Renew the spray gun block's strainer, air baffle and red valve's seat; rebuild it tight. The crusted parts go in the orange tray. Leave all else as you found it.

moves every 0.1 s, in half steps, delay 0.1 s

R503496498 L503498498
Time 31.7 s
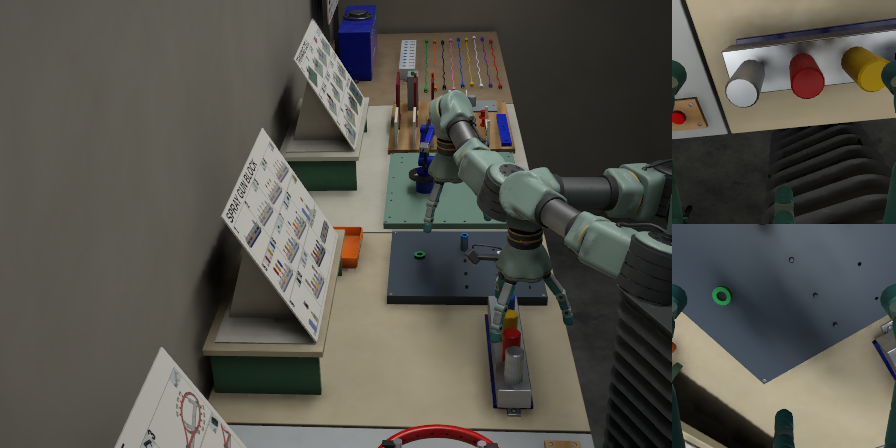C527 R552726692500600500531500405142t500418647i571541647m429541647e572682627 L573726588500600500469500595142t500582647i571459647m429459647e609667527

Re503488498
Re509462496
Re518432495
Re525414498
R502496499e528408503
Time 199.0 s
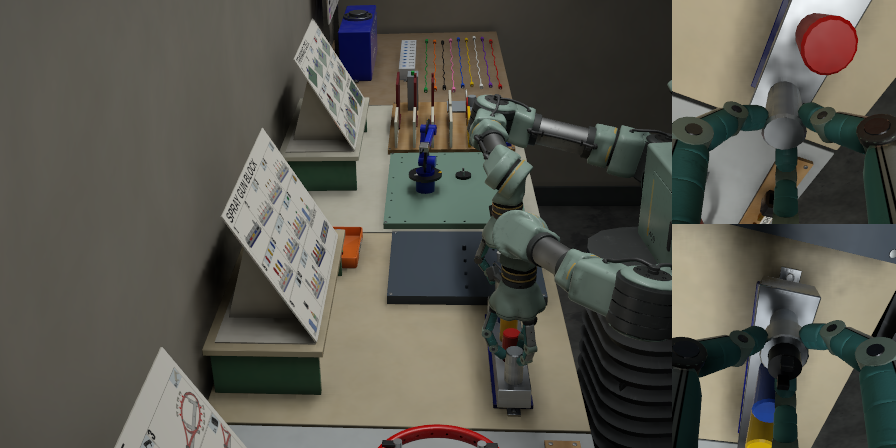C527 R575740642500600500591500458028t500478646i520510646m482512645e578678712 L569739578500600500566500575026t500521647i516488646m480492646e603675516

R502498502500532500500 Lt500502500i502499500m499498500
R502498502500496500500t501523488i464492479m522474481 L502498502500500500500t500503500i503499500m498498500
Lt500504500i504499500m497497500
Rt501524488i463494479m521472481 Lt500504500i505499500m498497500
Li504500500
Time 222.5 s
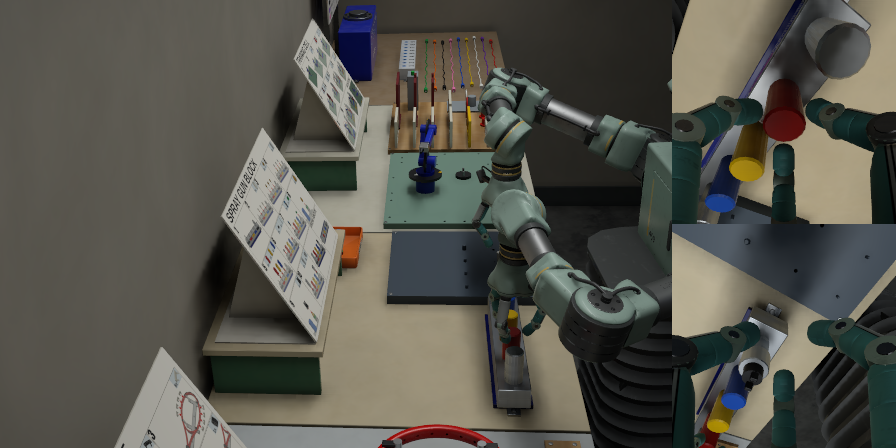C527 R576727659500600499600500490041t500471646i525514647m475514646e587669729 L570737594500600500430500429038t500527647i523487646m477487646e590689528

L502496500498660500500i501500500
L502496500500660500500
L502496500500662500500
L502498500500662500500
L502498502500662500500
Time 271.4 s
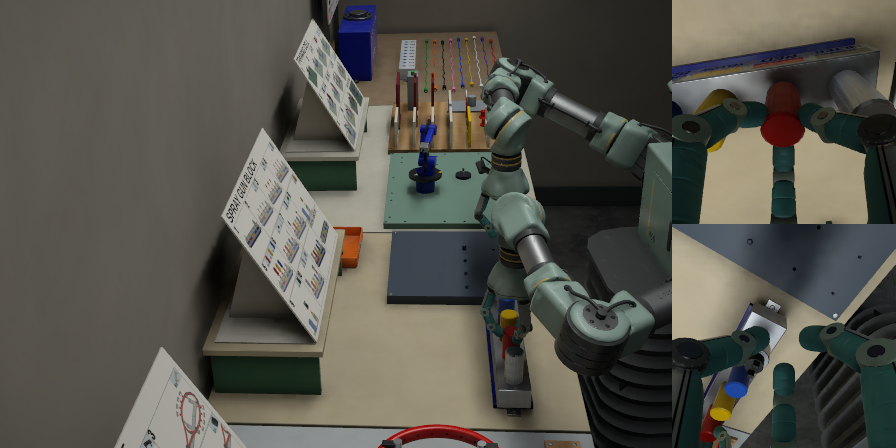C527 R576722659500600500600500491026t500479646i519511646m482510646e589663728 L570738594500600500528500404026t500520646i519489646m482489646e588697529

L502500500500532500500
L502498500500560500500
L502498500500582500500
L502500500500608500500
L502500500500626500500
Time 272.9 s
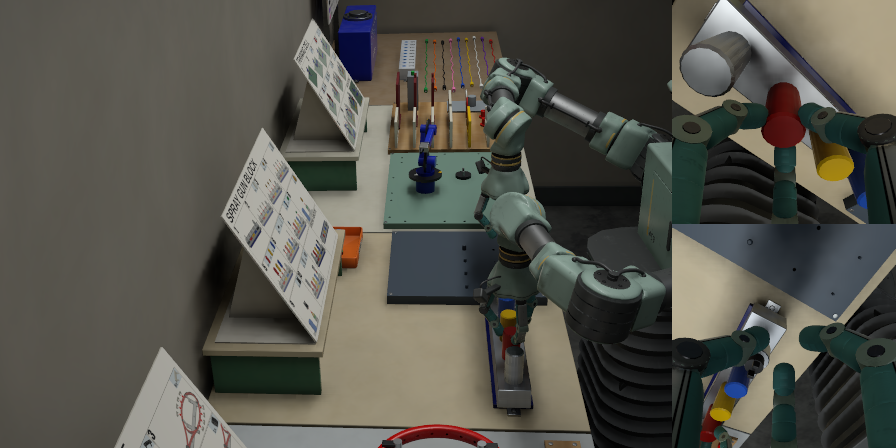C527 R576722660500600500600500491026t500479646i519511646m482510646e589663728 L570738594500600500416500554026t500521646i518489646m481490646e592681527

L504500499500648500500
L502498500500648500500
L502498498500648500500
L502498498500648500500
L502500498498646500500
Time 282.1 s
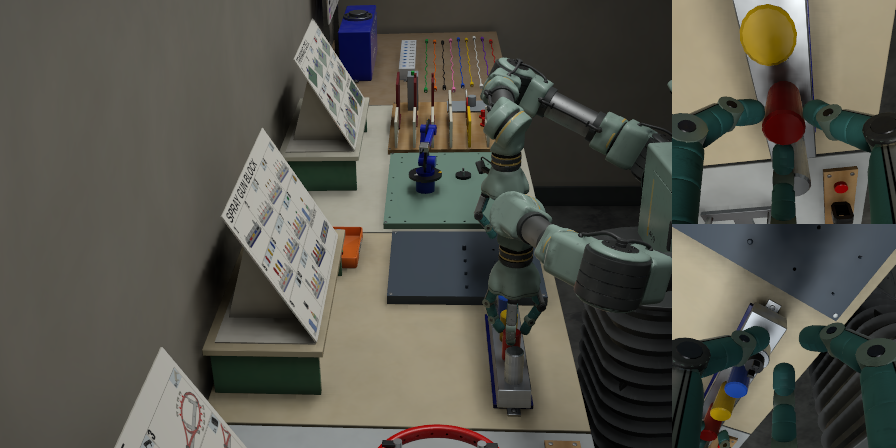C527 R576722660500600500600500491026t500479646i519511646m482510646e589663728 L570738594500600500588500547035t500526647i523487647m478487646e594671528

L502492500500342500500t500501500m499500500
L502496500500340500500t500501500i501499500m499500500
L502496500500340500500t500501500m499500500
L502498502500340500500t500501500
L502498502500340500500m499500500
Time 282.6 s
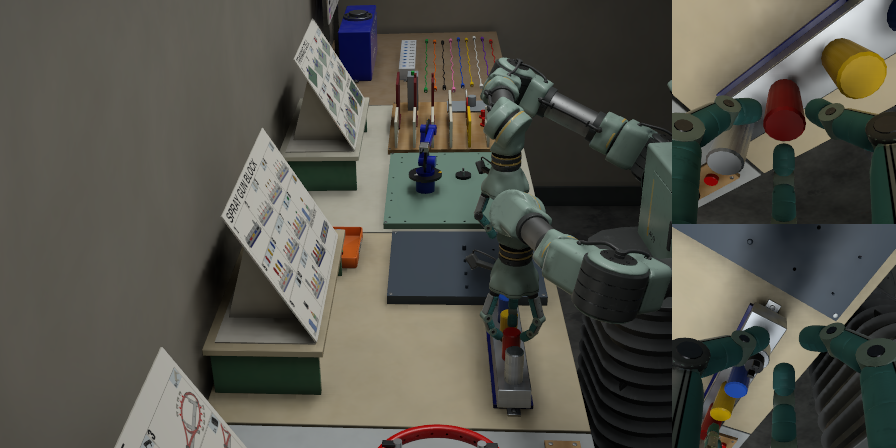C527 R576722659500600500600500491026t500479646i519511646m482510646e589663728 L570737594500600500497500600038t500527647i524486647m477487646e593675527

L502498502500340500500
L504498499500340500500
L504498499500338500500
L504498499500338500500
L502498502500338500500
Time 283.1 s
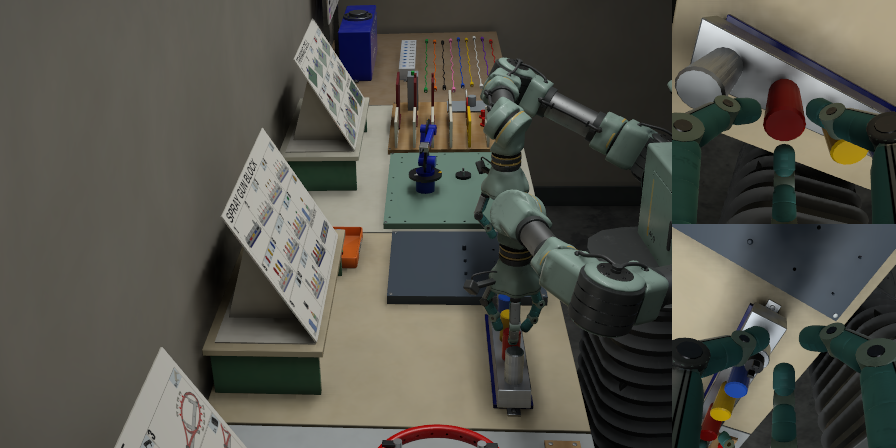C527 R576722659500600500600500491026t500479646i519511646m482510646e589663728 L570737594500600500409500541039t500527647i524486647m476487646e592680527

L502498502500340500500
L502498502500340500500
L502498502500340500500
L502498502500340500500
L502500500500340500500
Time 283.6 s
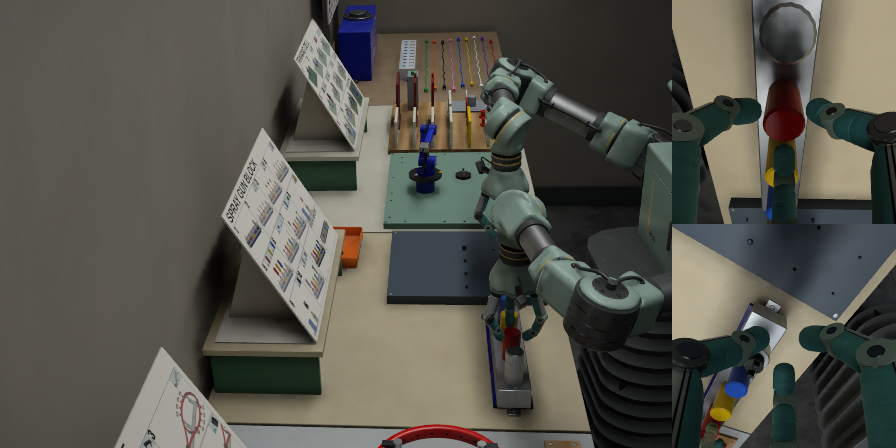C527 R576722659500600500600500491026t500479646i519511646m482510646e589663728 L570737594500600500423500436039t500527647i524486647m476487646e590687527

L502502500500340500500
L502506500500340500500
L502506502500348500500
L502504502500388500500
L502502500500436500500
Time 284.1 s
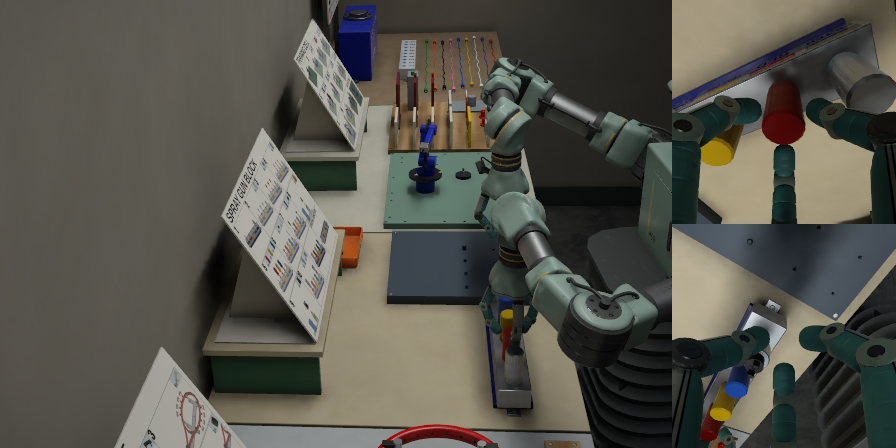C527 R576722659500600500600500491026t500479646i519511646m482510646e589663728 L570738594500600500518500402039t500527647i524486647m476487646e589694528

hold
L502498500
hold
hold
Lt500495500i496503500m504502500
hold
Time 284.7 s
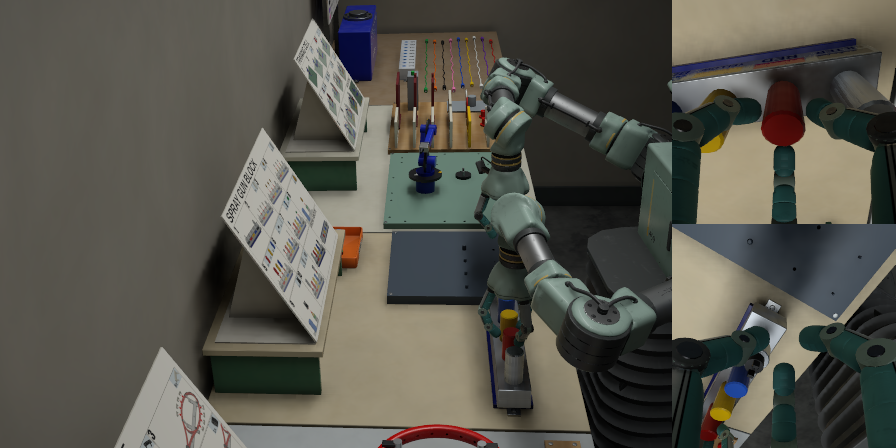C527 R576722659500600500600500491026t500479646i519511646m482510646e589663728 L570739594500600500528500404037t500526647i523486647m477487646e589695528

Lt500495500i496503500m504502500
Lt500494500i496502500m504502500
Lt500499500i499500500m501500500
Lt500493497i492505496m508504497
Lt500487494i484509492m515509492
Lt500483491i479512488m520512488
L502498502500526500500t500484492
L502496502500574500500t500487494i484510491m516509492e502488498
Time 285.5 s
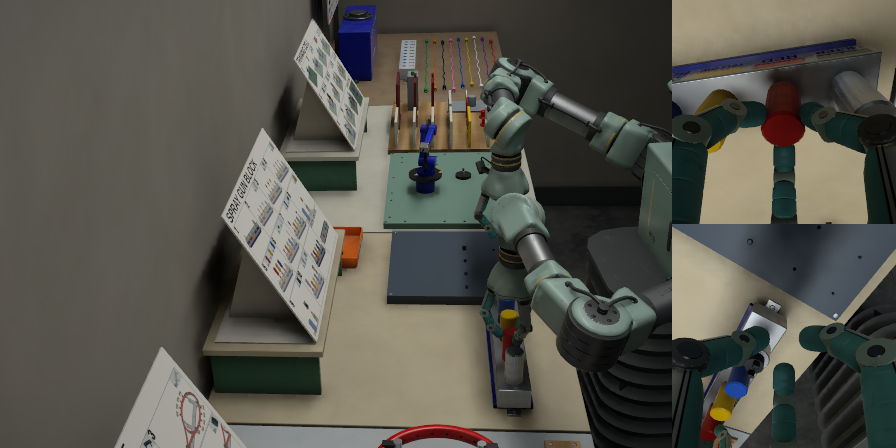C527 R576722659500600500600500491026t500479646i519511646m482510646e589663728 L570739594500600500528500404027t500521646i519489646m481489646e589695528

L502496502500620500500t500489496i487509494m513507494
L502496502500648500500
L502496502500658500500t500489495
L502496500500660500500t500487494i484509492m515508492
L504496499500660500500t500485493i482510490m517509491
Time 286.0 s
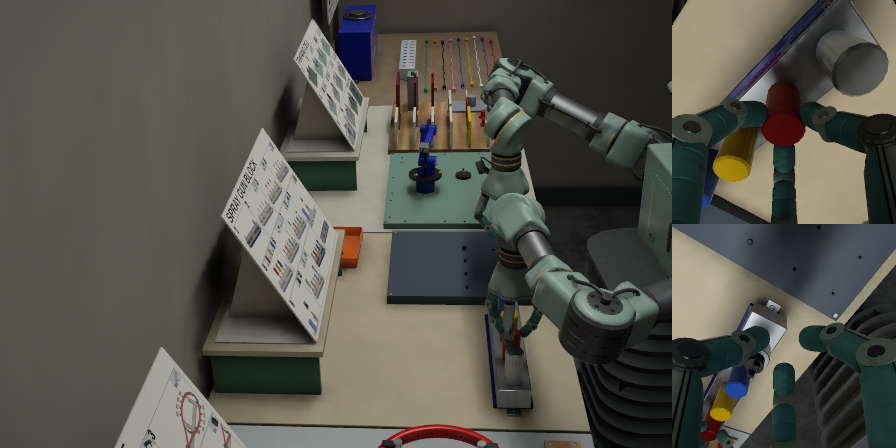C527 R576722659500600500600500491026t500479646i519511646m482510646e590664728 L570739594500600500446500416027t500521647i519489646m481489646e590689527

L504498499500660500500t500484492i480512489m519510490
L504496501500662500500i481512489
L504496501500662500500
L504496501500662500500
L504496499500660500500
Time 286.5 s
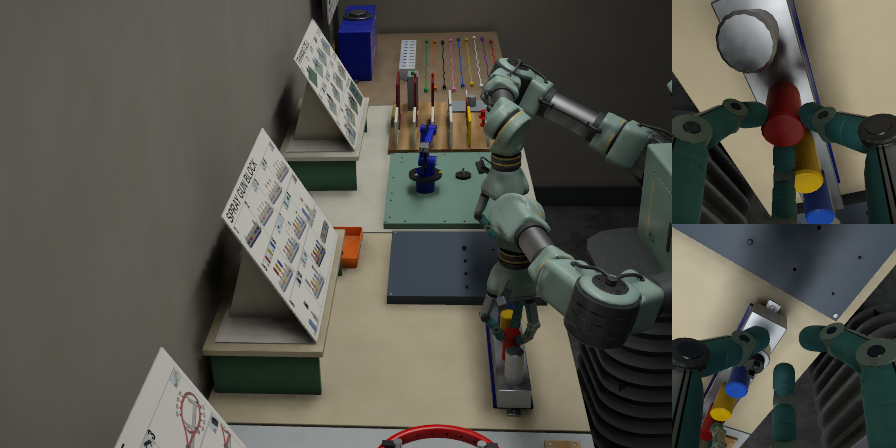C527 R576722660500600500600500491026t500479646i519511646m482510646e590664728 L570739594500600500401500511027t500521646i519489646m481489646e591682527

L504496499500660500500
L502496500500660500500
L502496500500662500500
L502496500500662502500
L502496500500662502500
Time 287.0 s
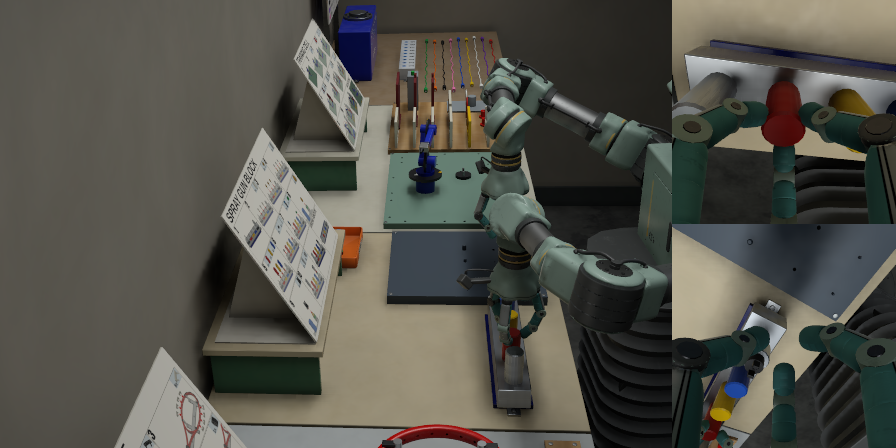C527 R576722660500600500600500491026t500479646i519511646m482510646e590664728 L570739594500600500467500594027t500521646i519489646m482489646e592677528

L502496500500660500500
L502496500500660500500
L502496500500660500500
L502496500500662500500
L502496500500662500500
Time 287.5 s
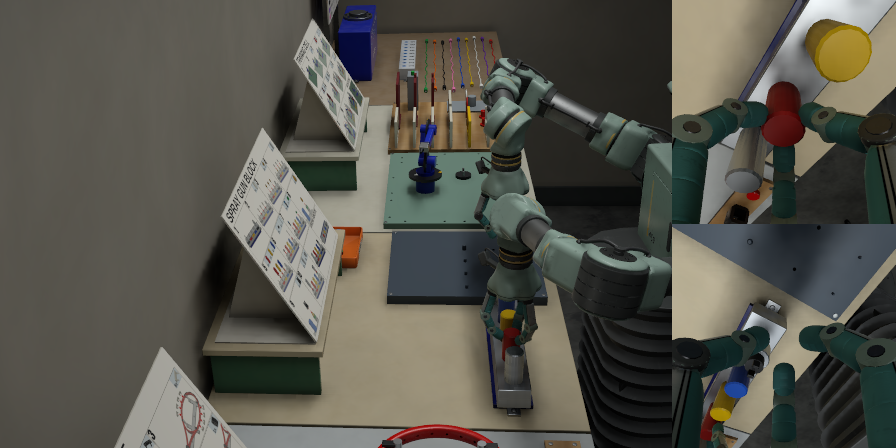C527 R576722660500600500600500491026t500479646i519511646m482510646e590664728 L570739594500600500570500571027t500521646i519489646m482489646e594672528

L502496500500634500500
L502496500500586500500
hold
hold
hold
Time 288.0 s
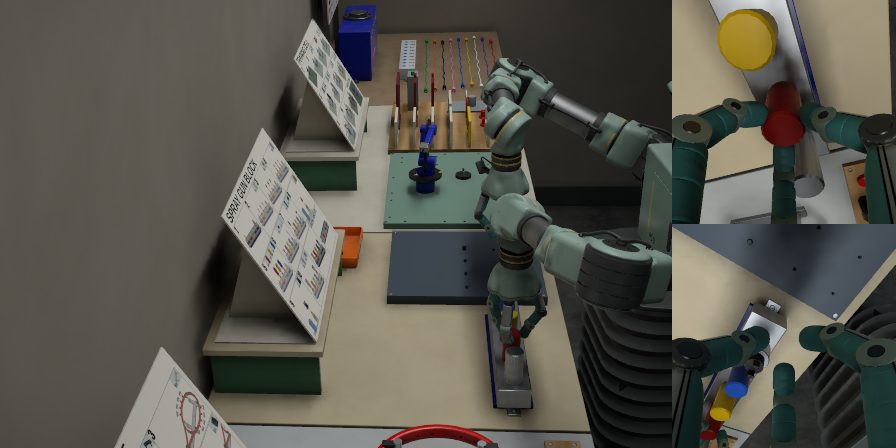C527 R576722660500600500600500491026t500479646i519511646m482510646e590664728 L570739594500600500600500508027t500521646i519489646m482489646e594670528

hold
Lt500488495i485509493m514508493
Lt500496499i495503498m505503498
L502496502500498500500t500501500i501500500m499500500
L502496502500490500500t500502500i502499500m498499500
L502494502500450500500t500503500i502498500m497498500
L502492500500404500500i502498500
L502490500500366500500t500502500
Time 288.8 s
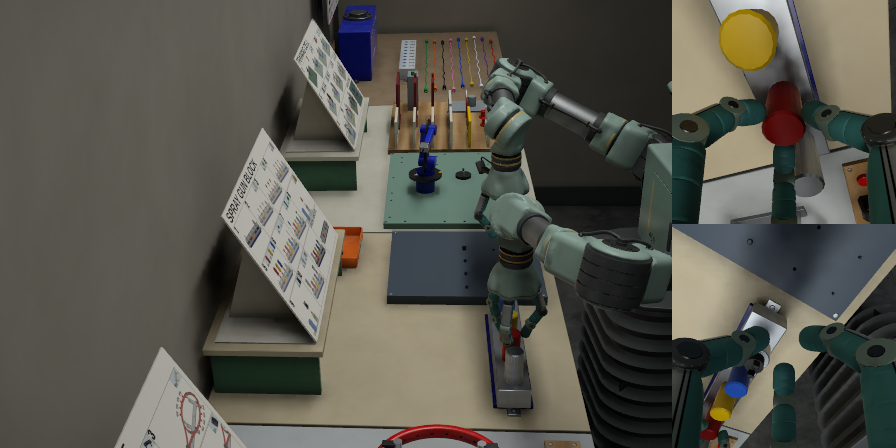C527 R576722659500600500600500491026t500479646i519511646m482510646e590664728 L570738594500600500598500521033t500524647i522488647m479488646e594671528

L502490500500348500500t500502500m499499500
L502492500500342500500i501500500m499499500
L502494500500340500500i501500500m499499500
L502496500500340500500t500501500m499500500
L502498502500338500500
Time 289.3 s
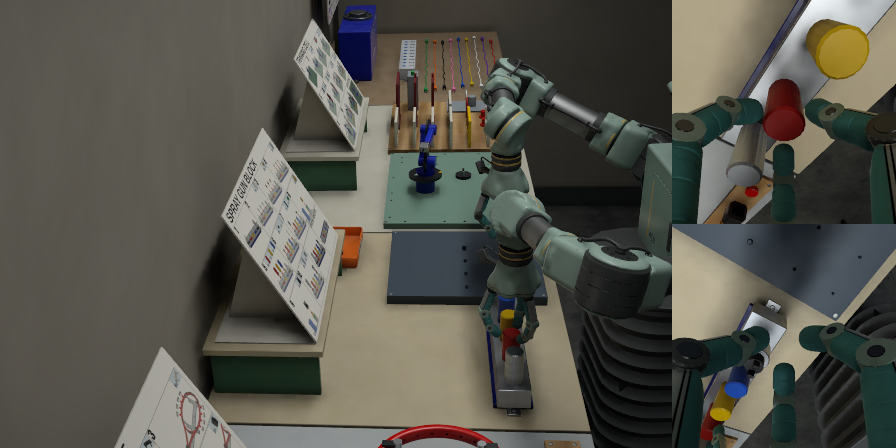C527 R576722659500600500600500491026t500479646i519511646m482510646e590664728 L570737594500600500531500595038t500527647i523487647m477486646e593674528

L502498502500338500500
L502498502500338500500
L502498500500340500500
L504498499500340500500
L504498499500340500500
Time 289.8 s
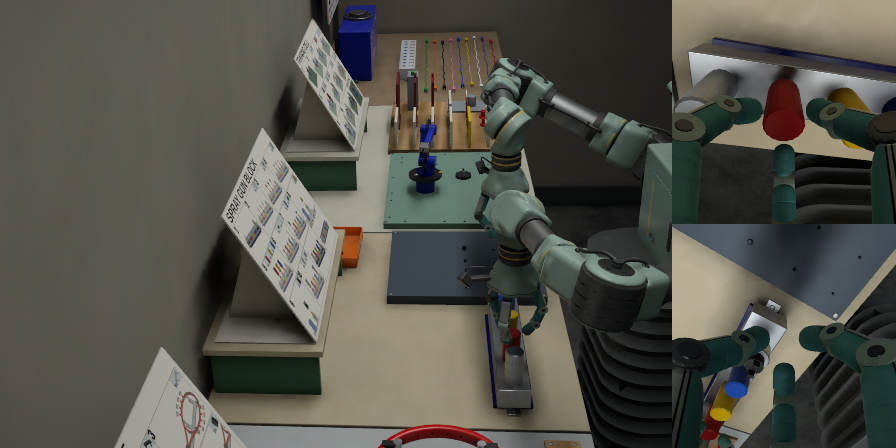C527 R576722659500600500600500491026t500479646i519511646m482510646e590664728 L570737594500600500428500569038t500527647i524487647m477487646e592679527

L502498502500340500500
L502498502500340500500
L502498502500340500500
L502498502500338500500
L502498502500338500500
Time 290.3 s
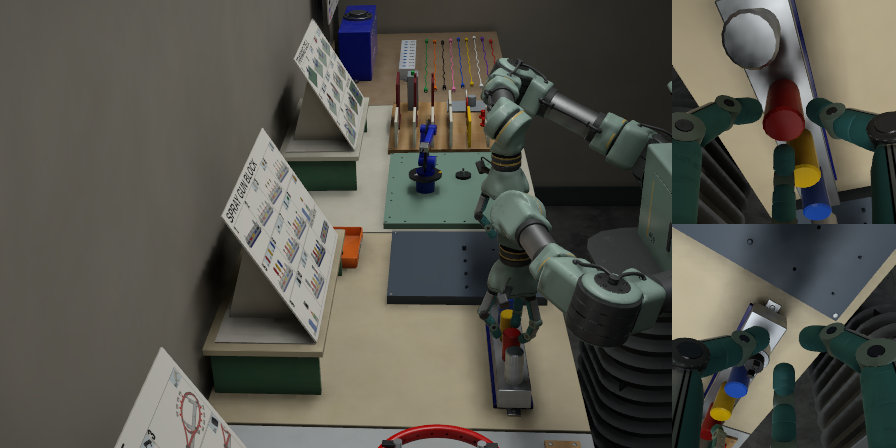C527 R576722659500600500600500491026t500479646i519511646m482510646e590664728 L570737594500600501406500465038t500527647i524487647m477487646e591685527

L502500500500340500500
L502504500500340498500
L502506500500340498500
L502506502500348500500
L502504502500388500500
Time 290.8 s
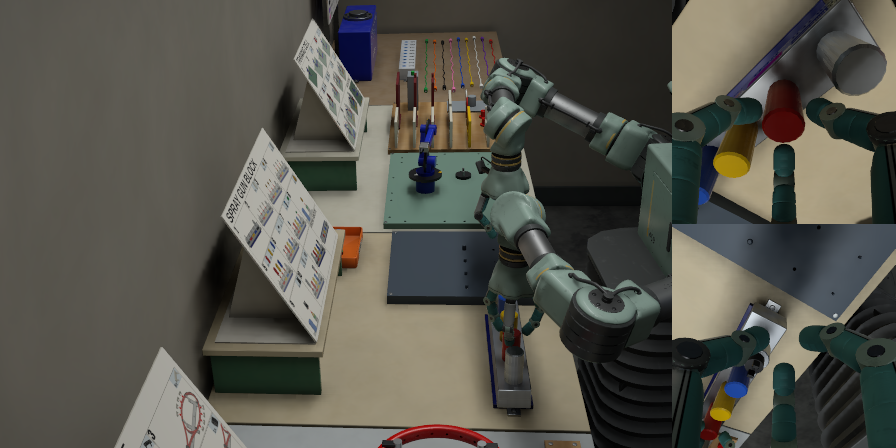C527 R576722659500600500600500491026t500479646i519511646m482510646e590664728 L570738594500600500490500400038t500527647i524487647m477487646e589693528

hold
L502500500500476500500
hold
hold
hold
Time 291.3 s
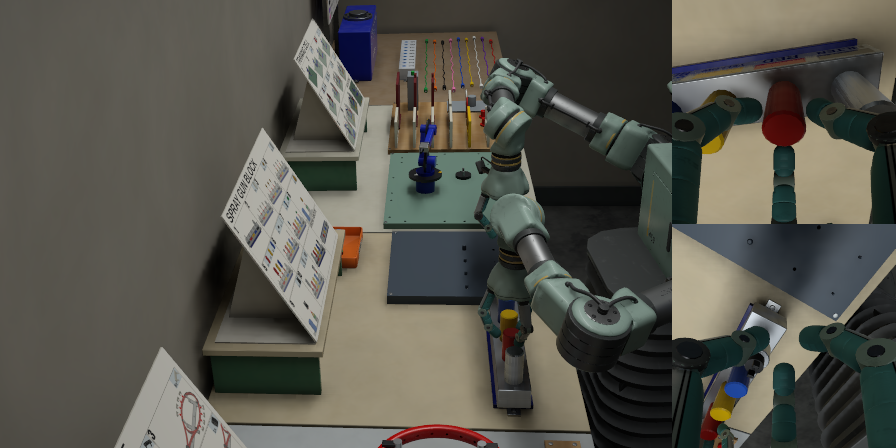C527 R576722659500600500600500491026t500479646i519511646m482510646e590664728 L570739594500600500528500404038t500527647i524487647m477487646e589695528

Lt500494500i495502500m504502500
hold
Lt500494500i495503500
Li495503500m504502500
Lt500500499i500500499m504502500
Lt500494498i493504497m505503498
Lt500484493i481511490m517510491
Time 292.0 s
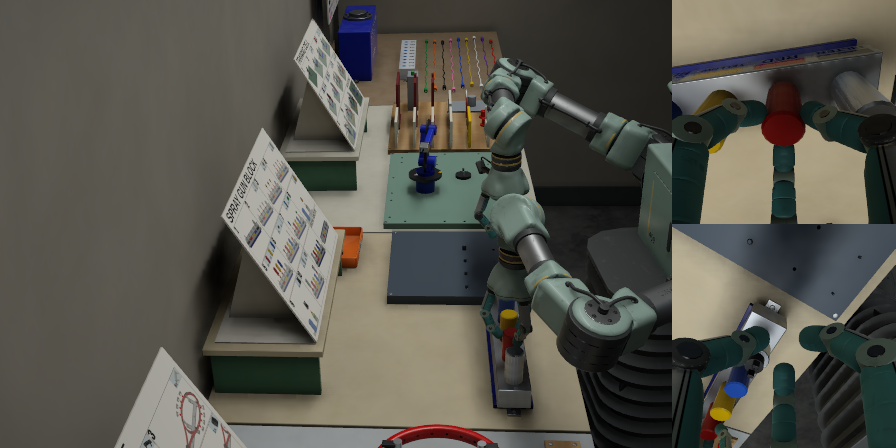C527 R576722660500600500600500491026t500479646i519511646m482510646e590664728 L570739594500600500528500404028t500522647i519489647m481489647e589695528

Lt500479491i476514486m522513487
L502496502500522500500t500481491
L502496502500564500500
L502496502500604500500
L502496502500628500500
L502496502500636500500
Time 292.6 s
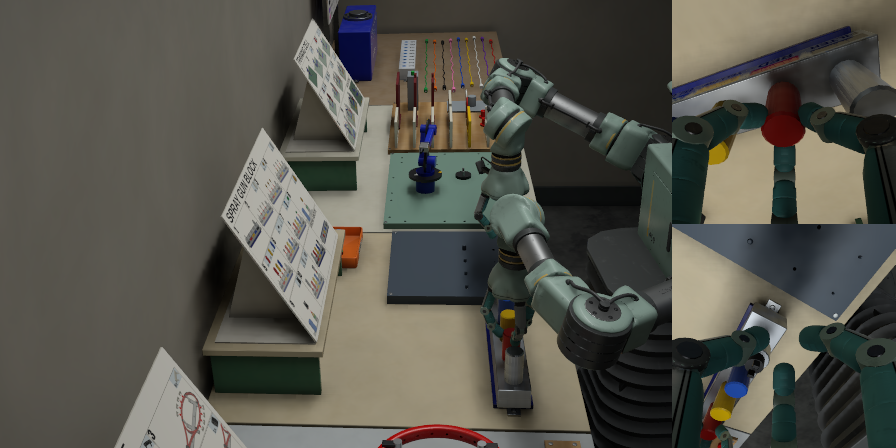C527 R576722659500600500600500491026t500479646i519511646m482510646e590664728 L570739594500600500493500400026t500520647i518488646m481490646e589692528

L502496502500638500500
L502496502500638502500i479515487m522511487
L502496502500638500500t500480490i477516485m523512486
L504496501500638500500t500478489i474518483m526513484
L504496501500638500500t500479489i476516484m524513485
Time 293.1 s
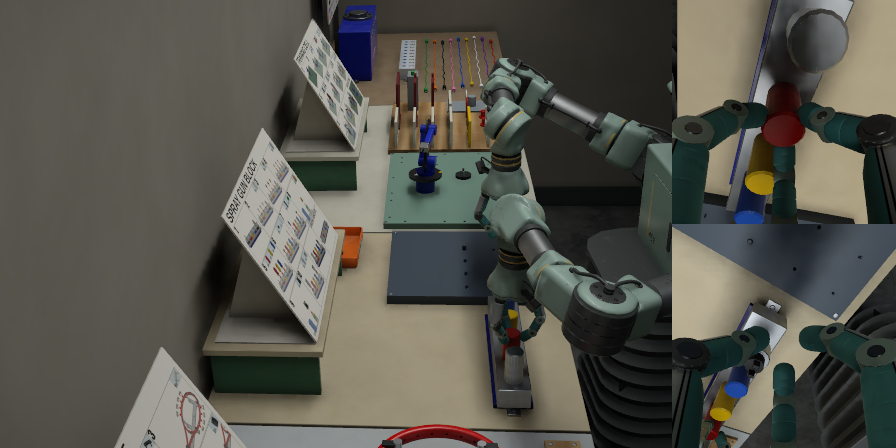C527 R576722659500600500600500491026t500479646i519511646m482510646e590664728 L570739594500600500414500448026t500520647i518489646m482490646e591686527

L504496501500638500500t500482491i479515487m521511487
L504496499500640500500t500479489i476516484m524513485
L502496500500640500500t500477487i473518481m527514482
L502496500500638500500t500475486i471519479m529516480
L502496500500638500500
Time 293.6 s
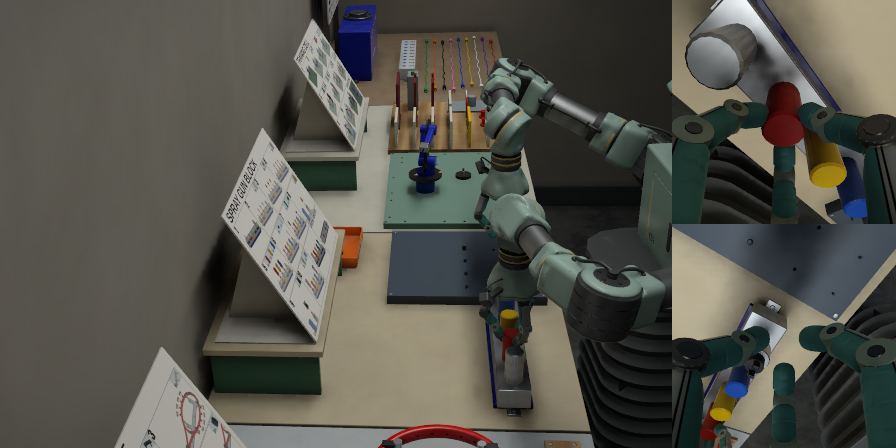C527 R576722660500600500600500491026t500479646i519511646m482510646e590664728 L570739594500600500409500541025t500520646i518489646m482490646e592680527

L504496499500638500500
L504496499500638500500t500480490i477516485m524512486
L502496500500638500500i476517485m524513485
L502496500500622500500t500477488i473518482m527514483
L502496500500592500500t500475486i471520479m529516480
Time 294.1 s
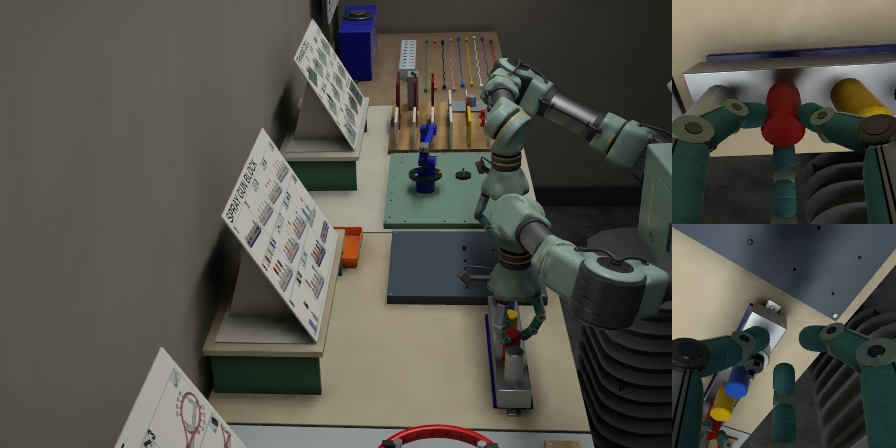C527 R576722660500600500600500491026t500479646i519511646m482510646e590664728 L570739594500600500481500598026t500520646i518489646m482490646e593676528

L502496500500562500500
L502496500500544500500t500480490i477516485m524512486
L502496500500538500500t500482491i479515487m521511487
L502496500500536500500
L502496500500536500500
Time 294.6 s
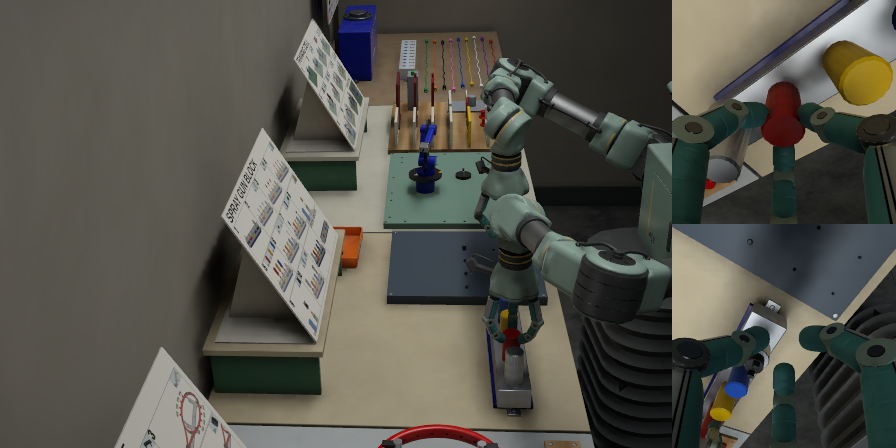C527 R576722660500600500600500491026t500479646i519511646m482510646e590664728 L570739594500600500524500597026t500520646i518489646m482489646e593674528

L502496500500534500500
L502496500500534500500t500479490i476517485m525512485
L502496500500534500500t500477488i474518482m528514482
L502496500500536500500t500475486i471520479m530515479
L502496500500536500500
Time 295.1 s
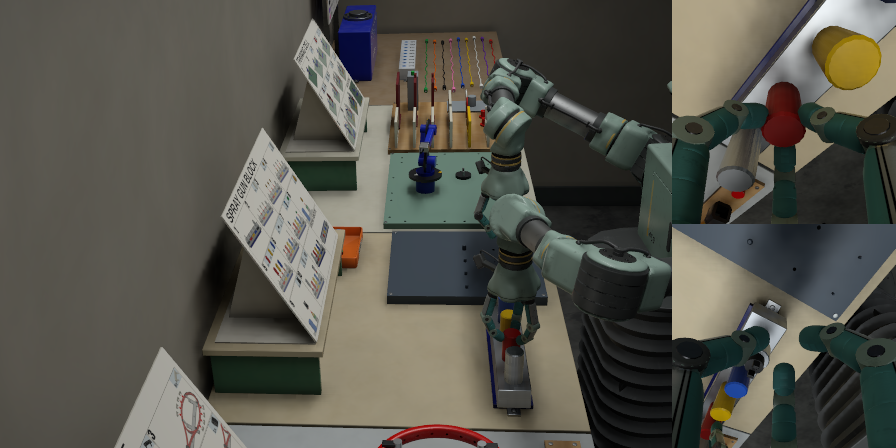C527 R576722660500600500600500491026t500479646i519511646m482510646e590664728 L570739594500600500546500589025t500520646i517488646m481490646e593673528

L502496500500536500500i472521479
L504496499500536500500i473521479m531513479
L504496499500534502500
L504496499500526502500i474522480m532512479
L504496499500520500500
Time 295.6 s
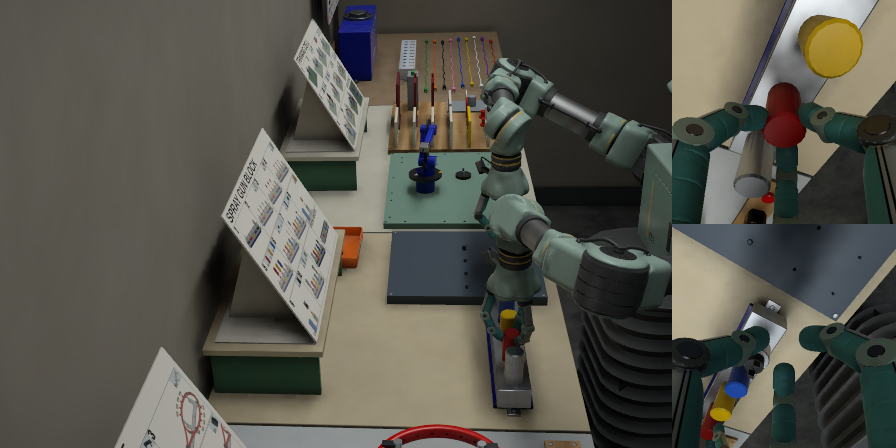C527 R576722660500600500600500491026t500479646i519511646m482510646e590664728 L570739594500600500566500575025t500520646i516488646m480492646e593673528

L502496500500514500500i475523479m533512479
L502496500500514500500
L502496500500514500500
L504496499500514500500i475524480m533511479
L504496499500514500500
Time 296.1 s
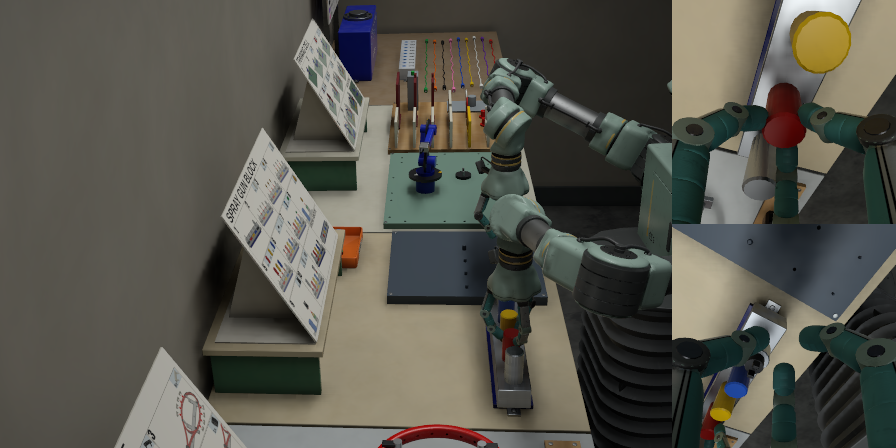C527 R576722660500600500600500491026t500479646i519511646m482510646e590664728 L570739594500600500573500568025t500520646i516488646m480492646e594672528

L502496500500514500500
L502496500500514500500i476525480m534510479
L502496500498512500500
L504496499498514500500
L504496499500514502500
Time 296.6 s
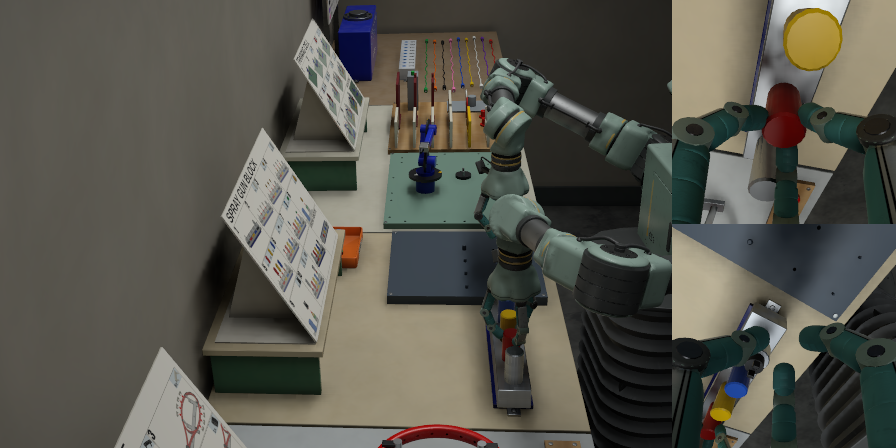C527 R576722660500600500600500491026t500479646i519511646m482510646e590664728 L570739594500600500578500562025t500520646i516488646m480492646e593672528

L502498500500498500500
Li477527479m535509478
hold
hold
hold
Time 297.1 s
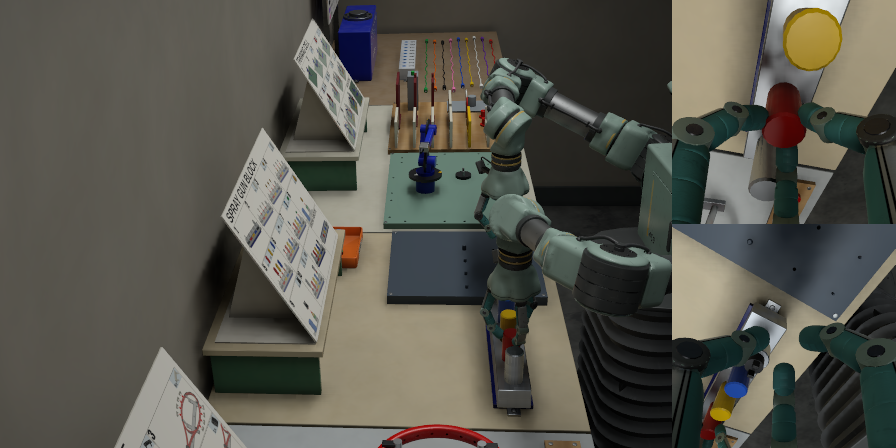C527 R576722660500600500600500491026t500479646i519511646m482510646e590664728 L570739594500600500577500563025t500520646i516488646m481491646e593672528

Rt500491500i507504500m492504500 Lt500485493i485515490m521507490
Rt500483500i514508500m485509500 Lt500499500i498502500m502501500
Rt500480500i517510500m482510500 Lt500501500i501500500m499499500
Lt500502500i503499500m499498500
Ri507504500m493504500 Lt500503499i503499499m498498499
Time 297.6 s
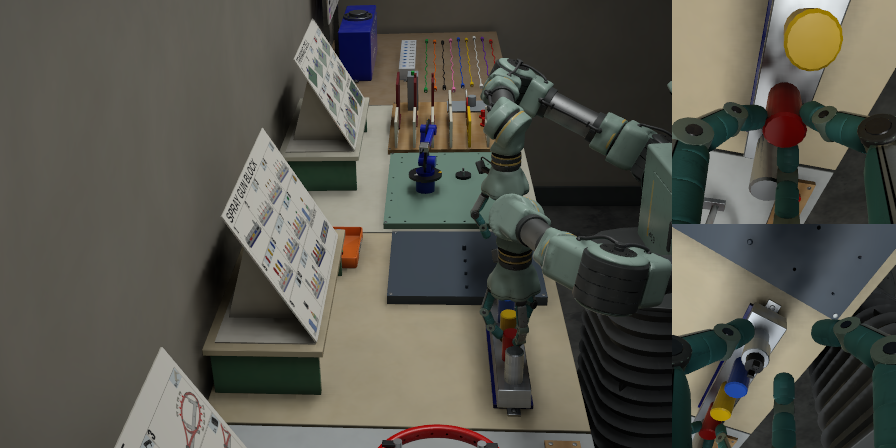C527 R576722660500600500600500491061t500461647i533519646m467519646e590664728 L570739594500600500578500563030t500523647i517487647m478491646e593672528

Lt500507500i507497500m495495500
Lt500515500i514494500m488491500
Lt500517500i517493500m486490500
Lm489492500
Li507497500m490492501
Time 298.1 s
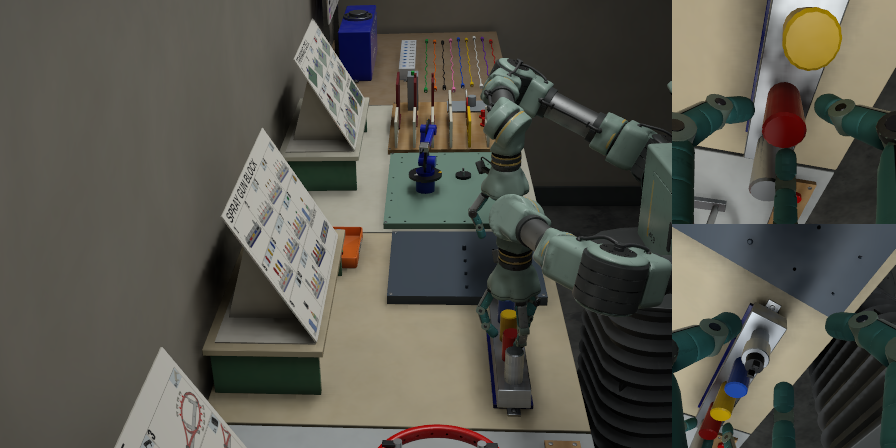C527 R576722660500600500600500491070t500457646i537521646m463521646e590664728 L570739594500600500578500563059t500539647i533480646m469484646e593672529

L502498498m492492501
Lm493493501
Lm493492500
Lm492491500
L501490496
L501472496502498500500m492491501
L502454486502492500500m492491501
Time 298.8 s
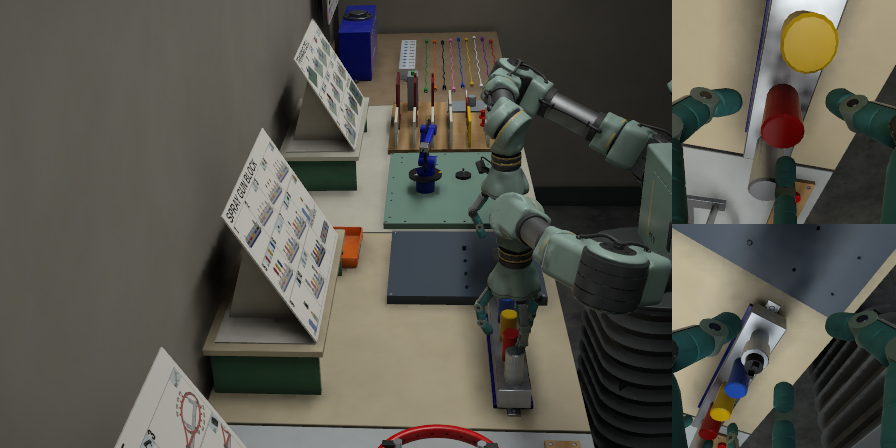C527 R576722660500600500600500491070t500457646i537521646m463521646e590664728 L571738595501600500578500563070t500543647i537479646m462479646e594671529

L506440469502480500500m494492501
L511434448500464500500
L517432427500446500500m499498500
L521434415498432500500m504504500
L522436410500424500500m505506499
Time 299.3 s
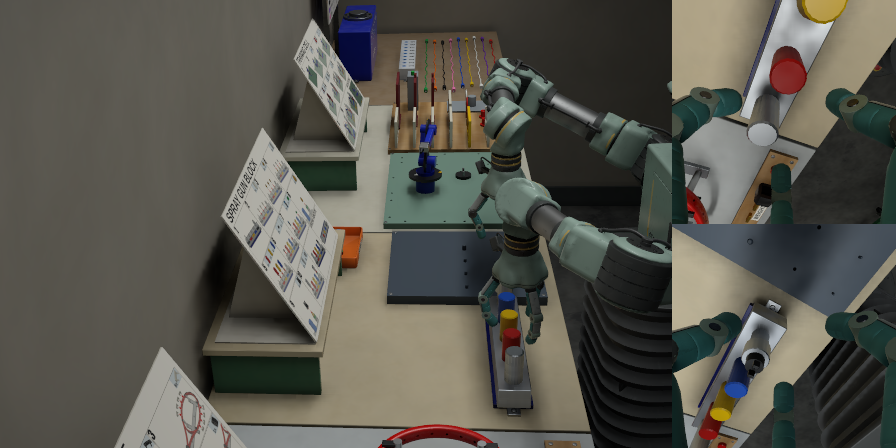C527 R576722659500600500600500491070t500457646i537521646m463521646e589664728 L572726584500600501559499581074t500543647i537479646m458473647e603666520

L522438410498424500500
L521440413500430500500m503503500
L520446421498442500500
L516454435500458500500
L512466456498474500500
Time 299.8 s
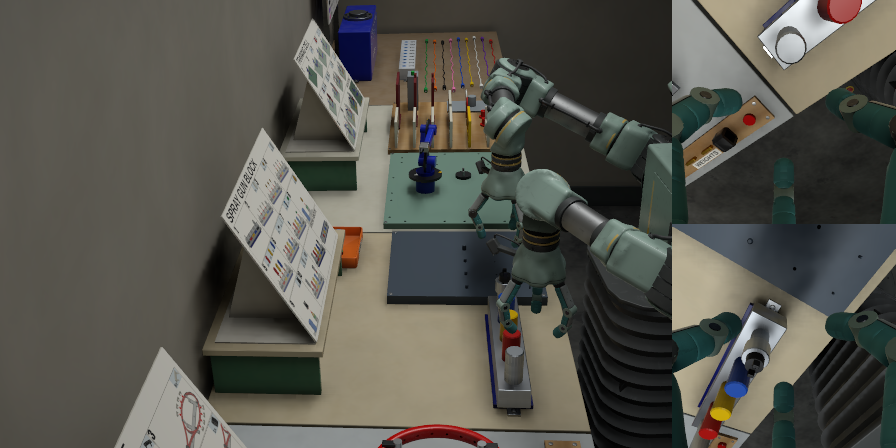C527 R576722659500600500600500491070t500457646i537521646m463521646e590664728 L576715567500600501517499599070t500543647i537479646m463478647e616665509

L507480477
L503490492498494500500
L502496500
hold
hold
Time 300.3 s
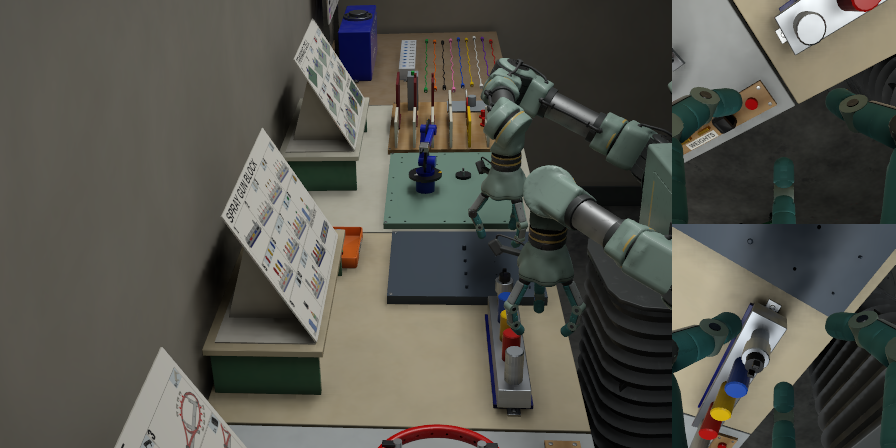C527 R576722659500600500600500491070t500457646i537521646m463521646e589664728 L576713564500600500510500599069t500543647i537479646m463478647e619664508

hold
hold
hold
hold
hold
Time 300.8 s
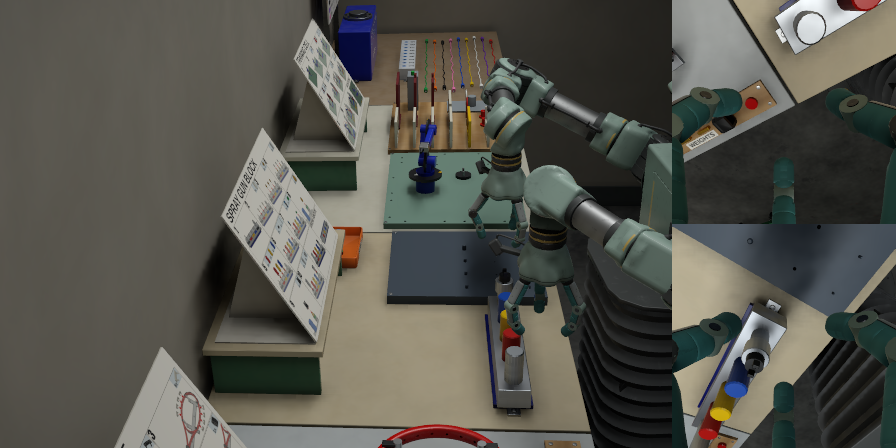C527 R576722659500600500600500491070t500457646i537521646m463521646e589664728 L577713564500600500510500599069t500543647i537479646m463478647e619664508

hold
hold
hold
hold
hold
